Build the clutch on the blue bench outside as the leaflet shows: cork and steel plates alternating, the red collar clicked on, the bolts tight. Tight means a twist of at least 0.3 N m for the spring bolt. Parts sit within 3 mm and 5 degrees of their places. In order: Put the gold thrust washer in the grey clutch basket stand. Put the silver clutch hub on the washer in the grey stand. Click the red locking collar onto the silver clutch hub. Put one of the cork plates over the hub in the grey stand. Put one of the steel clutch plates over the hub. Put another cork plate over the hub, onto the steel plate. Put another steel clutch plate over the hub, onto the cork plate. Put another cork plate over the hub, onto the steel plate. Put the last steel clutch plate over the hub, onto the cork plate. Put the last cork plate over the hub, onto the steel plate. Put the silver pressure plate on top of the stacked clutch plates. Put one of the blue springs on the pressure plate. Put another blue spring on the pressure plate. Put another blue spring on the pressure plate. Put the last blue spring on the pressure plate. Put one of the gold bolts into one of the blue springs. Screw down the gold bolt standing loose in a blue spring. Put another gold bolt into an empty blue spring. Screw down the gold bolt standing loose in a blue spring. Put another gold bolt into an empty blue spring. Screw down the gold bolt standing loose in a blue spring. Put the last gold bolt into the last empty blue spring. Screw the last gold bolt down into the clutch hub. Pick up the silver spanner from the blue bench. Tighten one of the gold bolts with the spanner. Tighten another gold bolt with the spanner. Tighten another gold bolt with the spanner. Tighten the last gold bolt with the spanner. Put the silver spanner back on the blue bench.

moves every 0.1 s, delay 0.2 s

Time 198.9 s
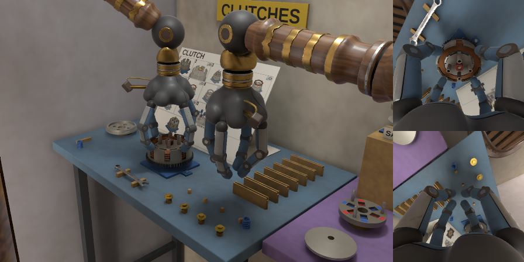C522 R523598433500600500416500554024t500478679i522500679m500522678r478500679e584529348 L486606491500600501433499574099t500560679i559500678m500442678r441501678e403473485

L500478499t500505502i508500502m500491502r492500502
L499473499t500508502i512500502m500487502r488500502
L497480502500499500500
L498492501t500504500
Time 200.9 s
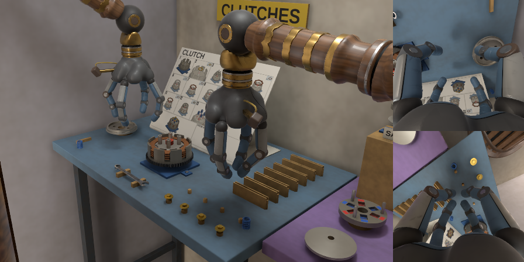C522 R523598433500600500416500554024t500478679i522500679m500522678r478500679e584530348 L451605539500600499402500519108t500564679i563500679m500437679r437500679e384478482

L482504523501490501500e510514499
L489502514501494500500e509510500
L494500506501497500500
hold
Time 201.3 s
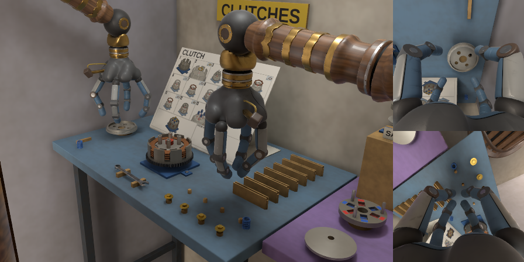C522 R523598433500600500416500554024t500478679i522500679m500522678r478500679e584530348 L443607550500600499400500504108t500564679i563500679m500437679r437500679e385483482

hold
L501503499t500499500i499500500m500501500r501500500
L501507499502501501500t500498500i497500500m500503500r503500500
L501512498t500491499i487500498m500513498r513500498
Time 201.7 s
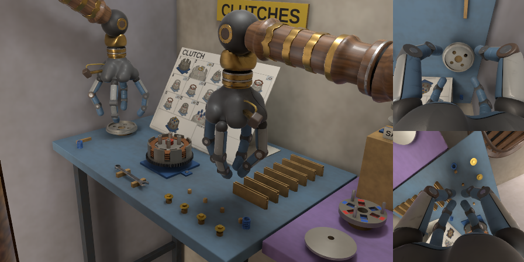C522 R523598433500600500416500554024t500478679i522500679m500522678r478500679e584530348 L442607552500600499400500502108t500564679i563500679m500437679r437500679e386483482

L501515498t500498500i498500500m500502500r502500500
L501515498t500491498i488500498m500512498r512500498
L501511498500500500500t500502500i505500501m500496501r495500501
L500505498t500503501
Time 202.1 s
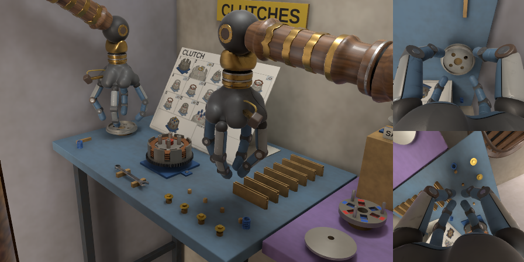C522 R523598433500600500416500554024t500478679i522500679m500522678r478500679e584530348 L442614552499600501400499503096t500558678i556500678m500443678r444500678e388488481

hold
hold
hold
Lm500499500
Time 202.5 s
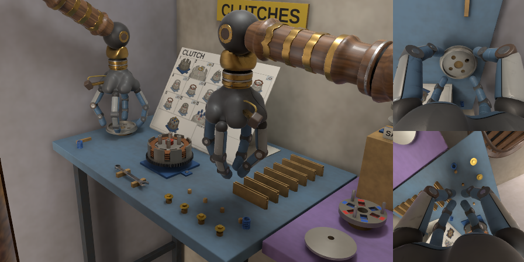C522 R523598433500600500416500554024t500478679i522500679m500522678r478500679e584530348 L442616552499600500400499503100t500560679i560500679m500441679r440500679e389489480

hold
Lt500494500i495500500m500505500r506500500
Lt500488500i489500500m500511500r511500500
Lt500487500i488500500m500512500r512500500
Lt500487500i488500500m500512500r512500500
Lt500498500i497500500m500501500r503500500
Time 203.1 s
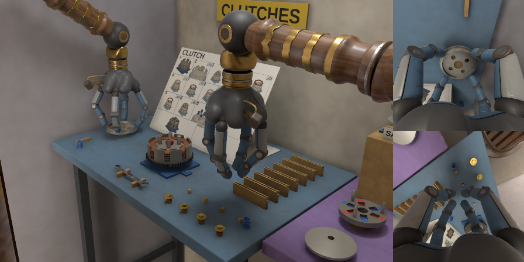C522 R523598433500600500416500554024t500478679i522500679m500522678r478500679e584530348 L442616552499600501400499503080t500548679i550500679m500450679r450500679e389489480

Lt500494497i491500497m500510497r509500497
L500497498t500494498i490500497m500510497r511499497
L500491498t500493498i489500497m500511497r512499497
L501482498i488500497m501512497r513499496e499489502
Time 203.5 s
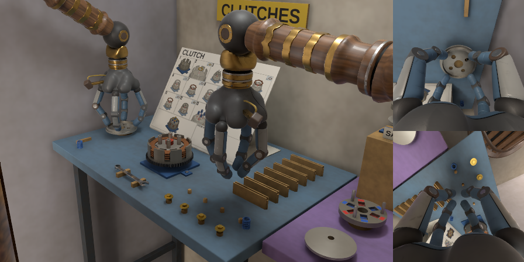C522 R523598433500600500416500554024t500478679i522500679m500522678r478500679e584530348 L442616552499600500400499503074t500545678i548500679m499452679r452501679e388489480

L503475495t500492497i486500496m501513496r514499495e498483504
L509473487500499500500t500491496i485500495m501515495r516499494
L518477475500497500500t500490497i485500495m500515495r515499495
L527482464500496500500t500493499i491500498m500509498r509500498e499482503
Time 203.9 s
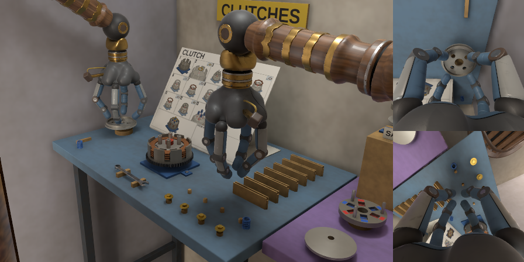C522 R523598433500600500416500554024t500478679i522500679m500522678r478500679e584529348 L445606548499600501400499502053t500537675i535500675m500464675r465500674e385481482

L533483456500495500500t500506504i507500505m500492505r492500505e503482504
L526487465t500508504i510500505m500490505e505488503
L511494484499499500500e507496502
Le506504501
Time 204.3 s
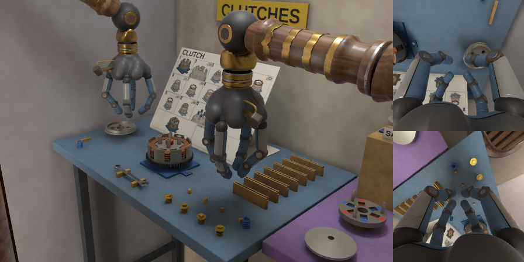C522 R523598433500600500416500554024t500478679i522500679m500522678r478500679e584530348 L455600534499600502400499496058t500539678i537500678m500462678r462500678e383472483

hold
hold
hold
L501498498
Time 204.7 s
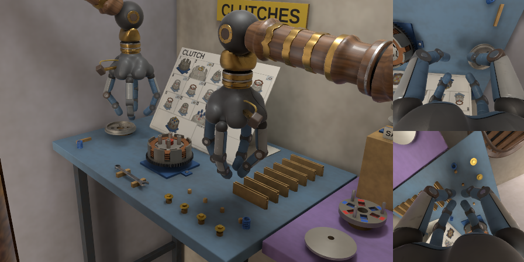C522 R523598433500600500416500554024t500478679i522500679m500522678r478500679e584529348 L456600533499600501400499496062t500541679i541500679m500459678r459500679e383472483

L499499500t500505500i505500500m500495500r495500500
L495502504500501500500t500511500i511500500m500489500r490500500
L489505511500503500500t500515500i515500500m500485500r485500500
L482509520500505500500t500514500i515500500m500485500r485500500
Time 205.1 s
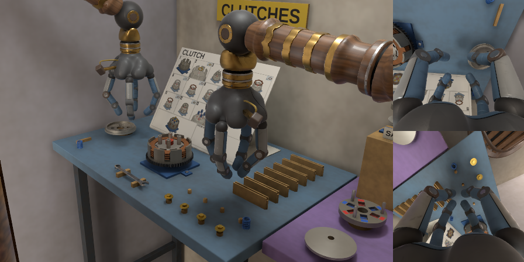C522 R523598433500600500416500554024t500478679i522500679m500522678r478500679e584529348 L455601534499600500400499497072t500546679i545500679m500455679r455500679e383473483

L477512526500506500500e505519498
L475514527500506500500e508519498
L479511524501505499500
L486507515501504500500
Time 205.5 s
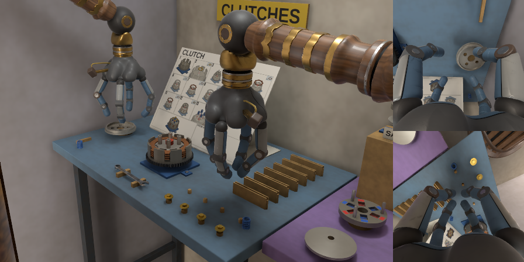C522 R523598433500600500416500554024t500478679i522500679m500522678r478500679e584530348 L446606545500600499400500505100t500560679i560500679m500440679r440500679e383479482

L492503508
L498500502501501500500
hold
hold
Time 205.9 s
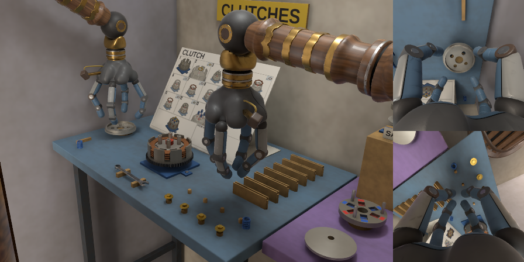C522 R523598433500600500416500554024t500478679i522500679m500522678r478500679e584529348 L442609550500600500400500509101t500560679i560500679m500440679r440500679e384483481

hold
L500502500
L500506501500499501500
L501511499
L501513498500500500500
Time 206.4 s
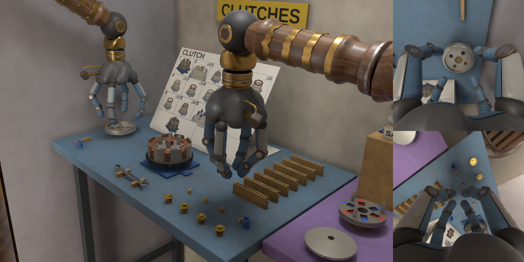C522 R523598433500600500416500554024t500478679i522500679m500522678r478500679e584529348 L441610551500600500400500509101t500560679i560500679m500440679r440500679e385485481

L500511498
L500508498
L500504498
hold
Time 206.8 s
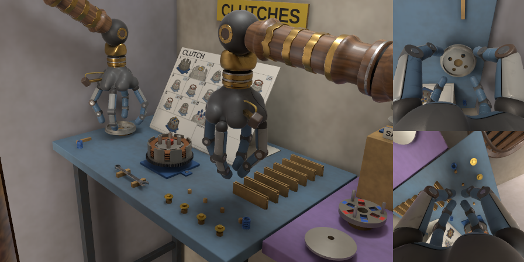C522 R523598433500600500416500554024t500478679i522500679m500522678r478500679e584529348 L442615551500600500400500509101t500560679i560500679m500440679r440500679e387489480

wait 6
L500498498
hold
hold
Lt500497500i497500500m500502500r503500500
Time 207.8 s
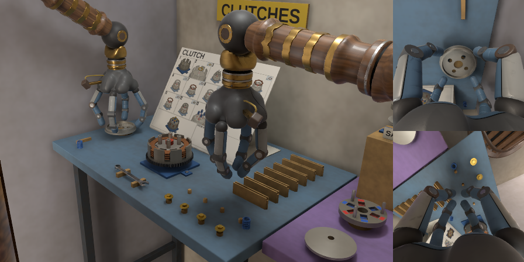C522 R523598433500600500416500554024t500478679i522500679m500522678r478500679e584529348 L441616551500600500400500509101t500560679i560500679m500440679r440500679e387489480

Lt500491500i492500500m500508500r509500500
Lt500487500i488500500m500512500r512500500
Lt500487500i488500500m500512500r512500500
Lt500494500i488500500m500512500r511500500
Lt500494500i495500500m500505500r506500500
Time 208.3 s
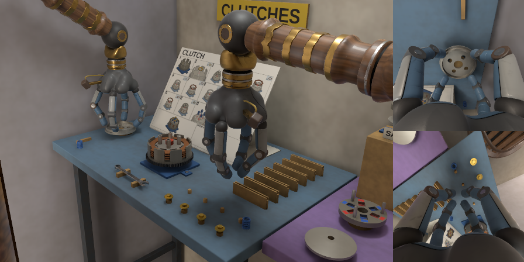C522 R523598433500600500416500554024t500478679i522500679m500522678r478500679e584529348 L441616551500600500400500509078t500547679i549500679m500450679r450500679e387489480

Lt500495498i493499498m500506498r507500498
Lt500486495i479499492m500520493r521499492
Lt500477490i467499485m500532486r534500485
Lt500475489i463499483m499536484r537500483
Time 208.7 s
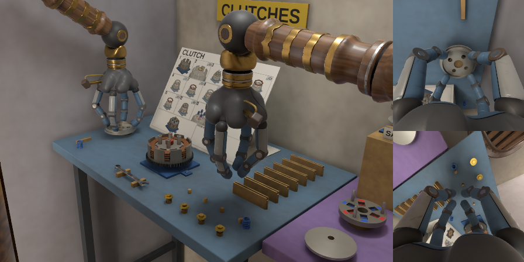C522 R523598433500600500416500554024t500478679i522500679m500522678r478500679e584529348 L441616551500600500400500509073t500544679i548501680m501452679r452500680e387489480

Lt500475488i462499482m498537483r538501482
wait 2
L500498498
L500495498
L500492499
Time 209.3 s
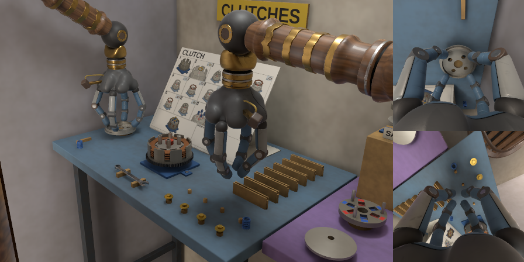C522 R523598433500600500416500554024t500478679i522500679m500522678r478500679e584529348 L441616551500600500400500509073t500544679i548502680m502452679r453498679e387489480

L500490499e504495502
L500490498e505495503
L501490498
hold
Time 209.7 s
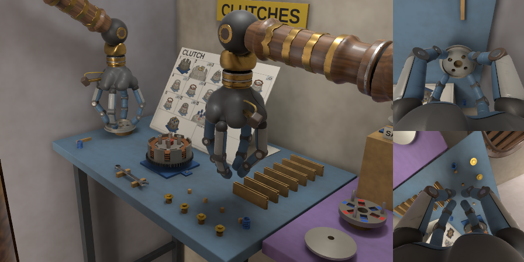C522 R523598433500600500416500554024t500478679i522500679m500522678r478500679e584529348 L441613551500600500400500509073t500544679i548502680m502452679r453498679e386486481

L500496499
hold
hold
L504496494
L508493488500501500500
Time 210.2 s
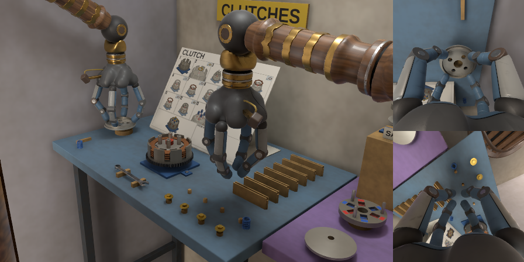C522 R523598433500600500416500554024t500478679i522500679m500522678r478500679e584529348 L441611551500600500400500509073t500544679i548502680m502452679r453498679e386485481

L516488478500502500500
L523484468500502500500e498484503
L530480460500503500500e502479505
L534479455500504500500e505479505
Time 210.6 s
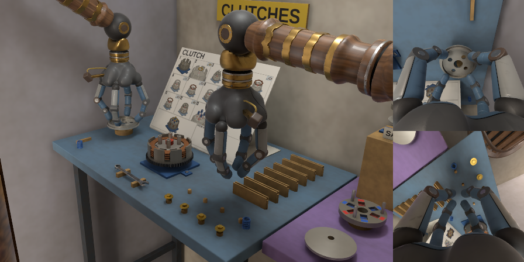C522 R523598433500600500416500554024t500478679i522500679m500522678r478500679e584530348 L448607542500600500401500511073t500544679i548502680m502452679r453498679e383480482

L536478454500504500500e507481504
L536477453499504500500e510484504
L536477453499504500500e514483504
L536478453499504500500e517485504
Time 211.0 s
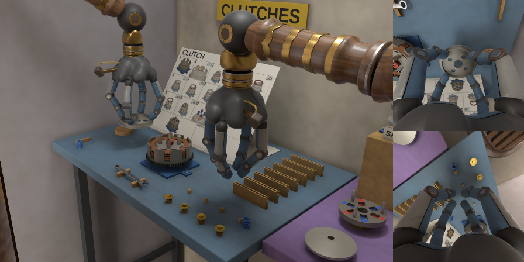C522 R523598433500600500416500554024t500478679i522500679m500522678r478500679e584530348 L462598523500600501401499517073t500544679i548502680m502452679r453498679e384469484

L536480453499503500500e520489504
L536484453500503500500e524492504
L532493458500504500500e525498503
L526502465499504500500e524506502
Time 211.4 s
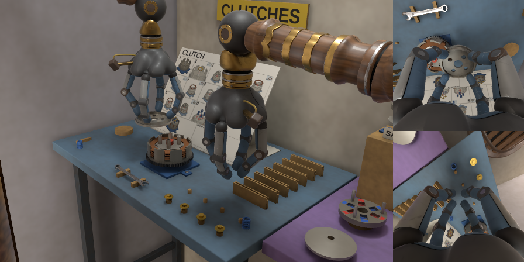C522 R523598433500600500416500554024t500478679i522500679m500522678r478500679e584530349 L478591502500600501402499521073t500544679i548502680m502452679r453498679e392462485

L517508476e519511501
L509510487e511512500
L503505495500501499500e506508500
L500501497
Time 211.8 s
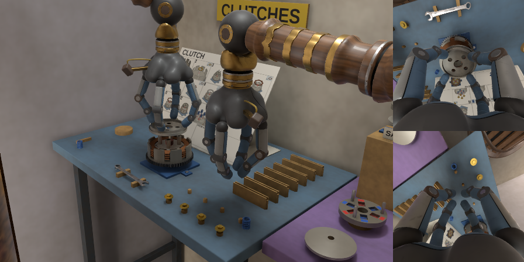C522 R523598433500600500416500554024t500478679i522500679m500522678r478500679e584529348 L486594491499600500403499525073t500544679i548502680m502452679r453498679e399465485

L499499498500500500500
L500498499
L500499499
L500503499500501500500
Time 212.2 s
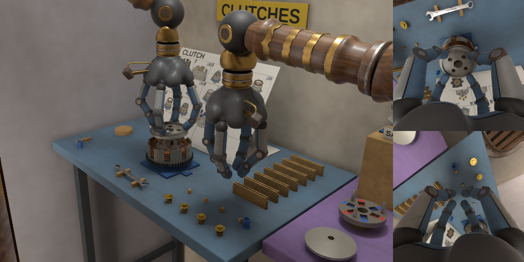C522 R523598433500600500416500554024t500478679i522500679m500522678r478500679e584529348 L486594491500600500403500525073t500544679i548502680m502452679r453498679e399465486

L500507500
L500509500
L500510499
L500511498
